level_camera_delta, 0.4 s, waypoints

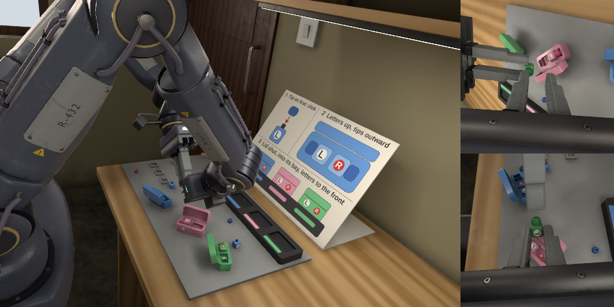R -25 427 657, -34 72 61, 86 -3 51, 15. L -49 415 699, 34 72 -61, -42 69 59, 20. Base. Camera 531, 6 43 90, 99 -13 0

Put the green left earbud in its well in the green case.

R519503478506441449494 L438527575534518505500 B500500499
